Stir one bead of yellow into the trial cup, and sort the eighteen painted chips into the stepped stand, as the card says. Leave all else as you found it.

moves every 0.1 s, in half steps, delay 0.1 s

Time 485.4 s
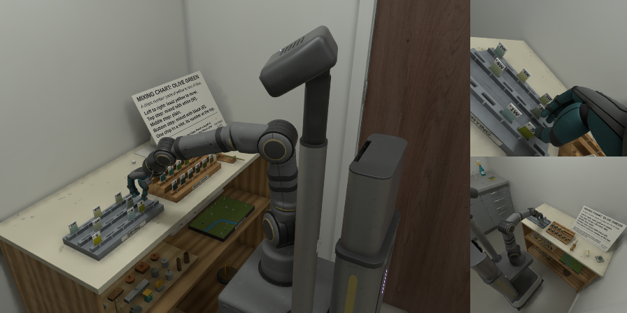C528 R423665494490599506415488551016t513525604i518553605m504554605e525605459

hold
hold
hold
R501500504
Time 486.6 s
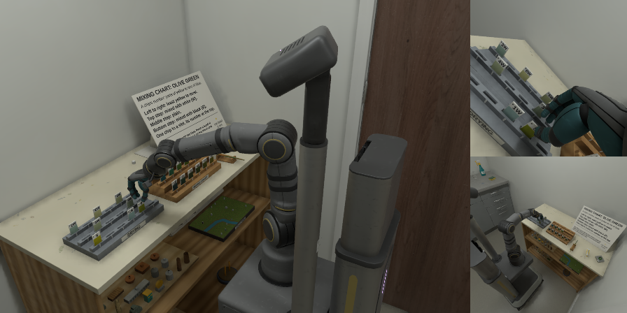C528 R423668494490599506415489551016t513525604i518553605m504554605e524605460

R500536500
hold
hold
Rt500502501i500499501m500497500
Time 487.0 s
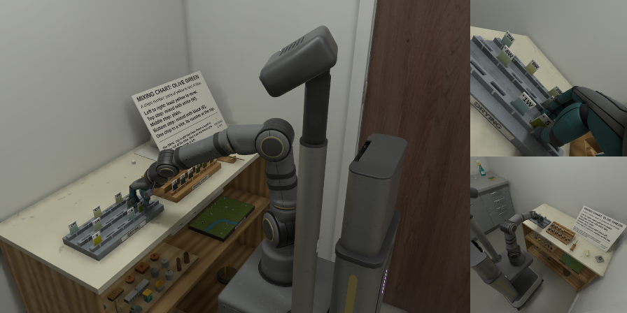C528 R423674494490599506415488551016t513525604i518553605m504554605e523605462

R501500502t500504501i500497501m500495500
Rt500505500i500496500m500495500
Rt500506500i500493500m500494500
Rt500506500i500493500m500494500
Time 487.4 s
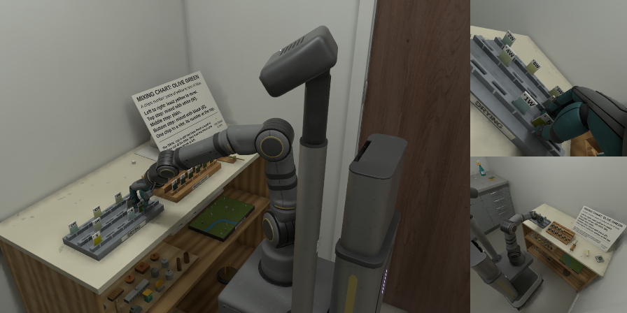C528 R423674494490599506415488551009t513528605i518550606m504549606e523605462

Rt500505500i500494500m500494500
Rt500506499i500494499
Rt501513495i499490496m500496497
Rt503526487i498483491m500492494
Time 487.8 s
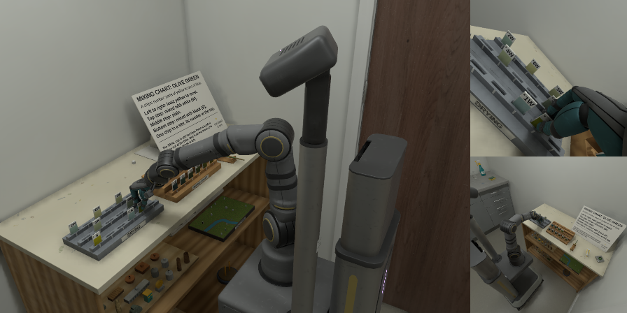C528 R423674494490599506415488551000t513532605i518544606m504544606e523605462

Rt505534479i498478487m500488492
Rt505533480
Ri497478487
hold
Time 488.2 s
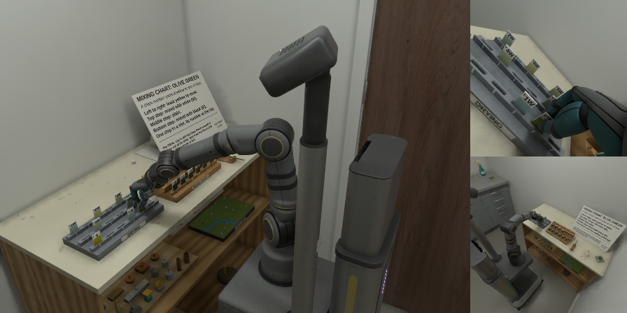C528 R423674494490599506415489551000t513535604i518543605m507544605e523605462

R501488502
R501470502
R501442504
R502416508
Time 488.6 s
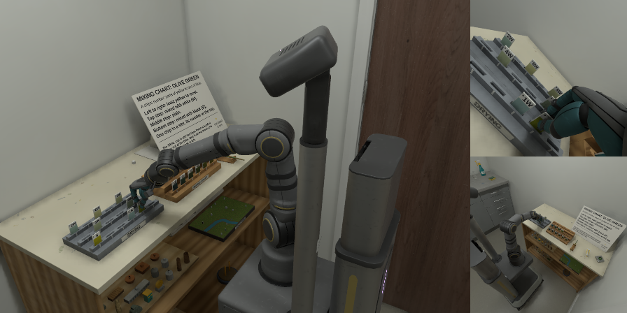C528 R423671494490599506415489551000t513535604i518543605m507544605e524605460

R510400524
R521396550
R535412579
R546436603i497478488m497487493
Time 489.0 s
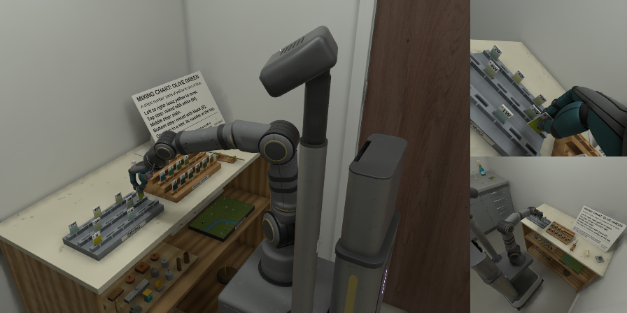C528 R425656498490599506415488551000t513535604i518543605m507544605e527605457

R553458620
R556472627
R557478631
R559482631
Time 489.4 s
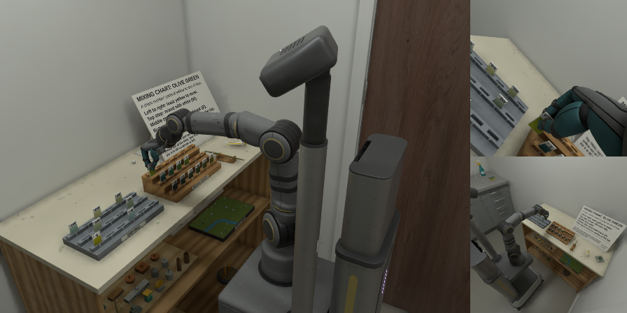C528 R433649517490599506415489551000t513535604i518543605m504544605e527604460

R559484631
R559484631
R559484631
R559484631
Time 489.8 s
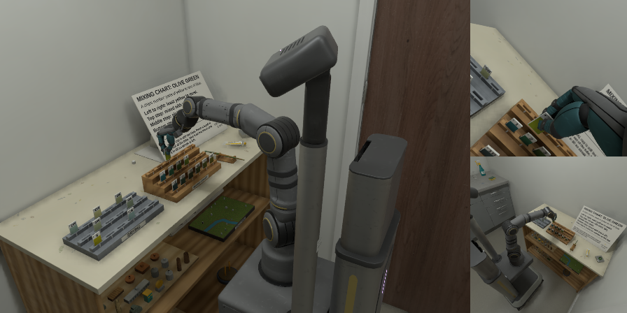C528 R443646538490599506415489551000t513535604i518543605m504544605e525605469

R558488629e499518580
R558500629501500502500
R552526616
R541564594
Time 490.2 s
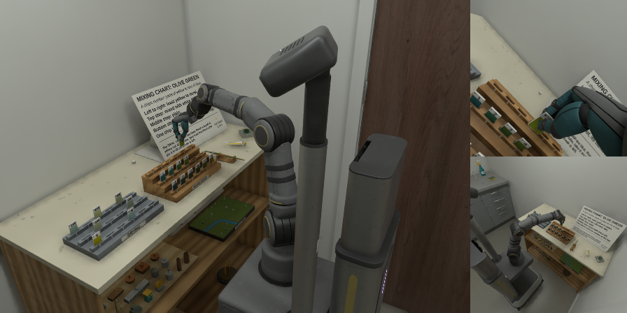C528 R452645558490599506414489551000t513535604i518544606m504544605e525608482

R527586563
R514590533
R507568515
R501540504
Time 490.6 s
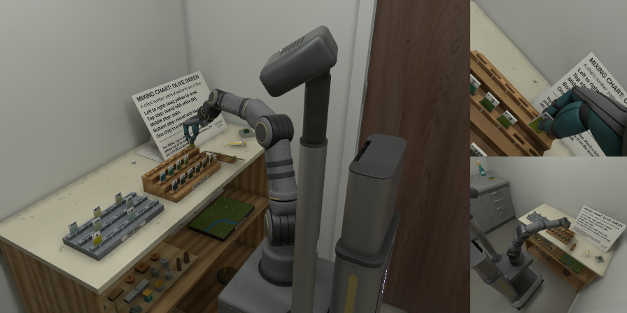C528 R457657569489599506415488551000t513535604i518544606m504544605e526611488

hold
hold
hold
hold
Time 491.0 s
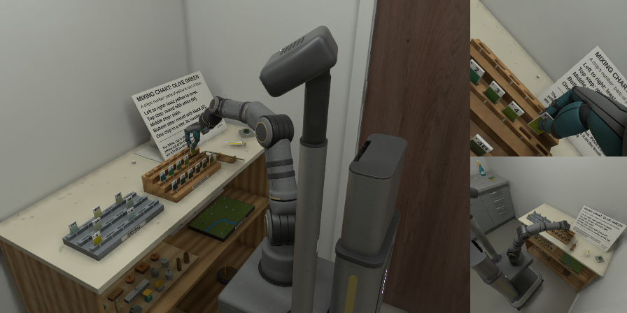C528 R457661569489599506415488551000t513535604i518544606m504544605e526611488

hold
hold
R499500498
hold
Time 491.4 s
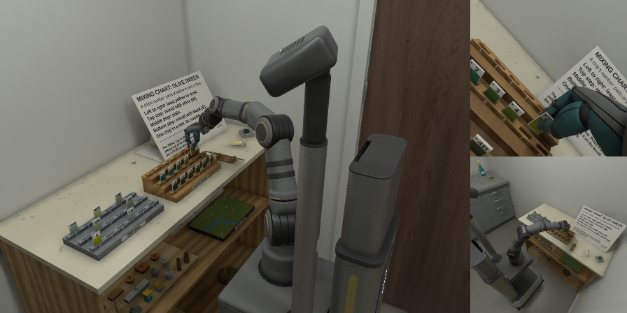C528 R457661569489599506415488551000t513535604i518544606m504544605e526611488

hold
hold
R501508502501502502500
R502516501501502504500
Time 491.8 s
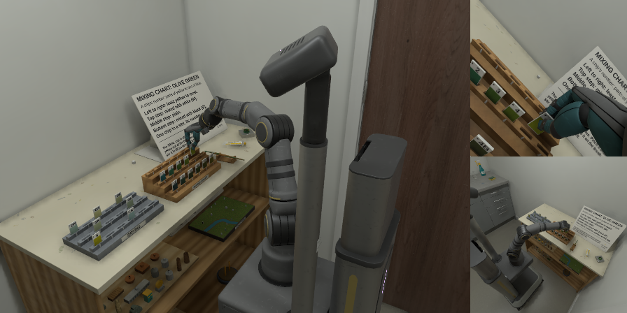C528 R457661568489599506415488551000t513535604i518544606m504544605e526611488

R502522501t506531481i497477486
R500520500
R500518500
R500516500
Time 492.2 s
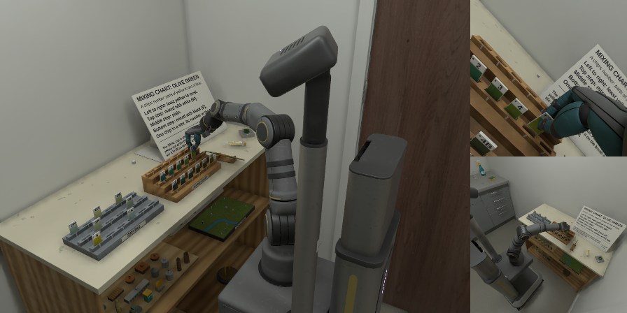C528 R457664569488599507415486551000t513535604i518543605m504544605e526611488

R500516500
R498518501
R498514501
hold
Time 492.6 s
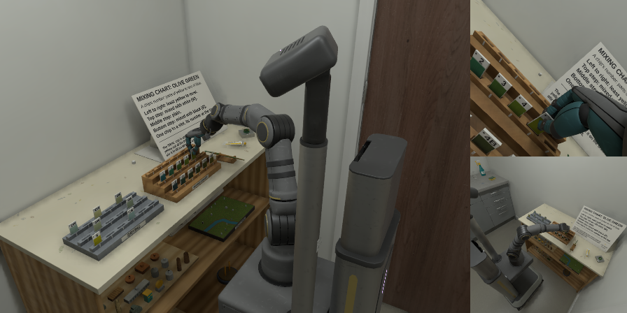C528 R457667569488599507415486551000t513535604i518543605m504544605e526611489

R500502500
hold
hold
R500504500
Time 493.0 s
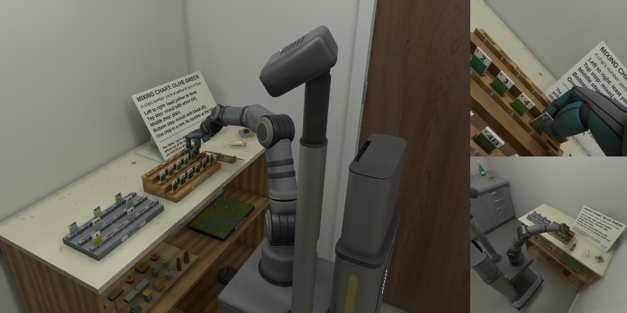C528 R457667569488599507415486551000t513535604i518543605m504544605e526611489

R500508500t504525487i498483491m500490494
R500510500t501509497i499494498m500497499
Rt500499500i500501500m500501500
Rt500499500i500501500
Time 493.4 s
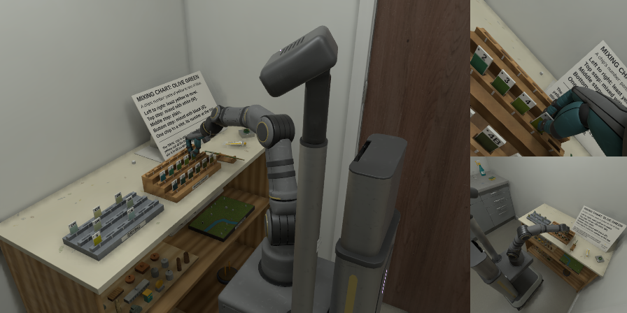C528 R457668568488599507415486551000t513534604i518544606m502544605e526611489

Rt500499500i500501500m501502500
R500500500498500501500t500498500i500502500m500502500
Rt500495500i500506500m500506500
Rt500492499i500509499m501508499
